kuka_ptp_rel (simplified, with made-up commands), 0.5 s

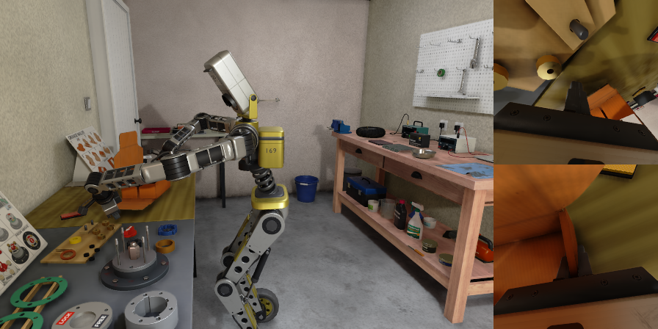R joints 96 33 -114 101 -120 56 -98, 540 -118 25, 51 7 -86, 1 -100 -8, 9. L joints 81 49 -95 57 -53 75 -146, 538 297 19, 1 -58 -82, 58 -66 47, 0. Torso joints 383. Base. Camera -22 1437 514, 4 -97 -24, -100 -4 -1

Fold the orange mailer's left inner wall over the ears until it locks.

R: PTP_REL {A1 0.37, A2 -1.56, A3 -0.54, A4 -0.61, A5 0.14, A6 2.02, A7 -0.19}
R: GRIP(6.8)
L: PTP_REL {A1 0.90, A2 -0.27, A3 -0.72, A4 3.33, A5 4.21, A6 -2.20, A7 -1.79}
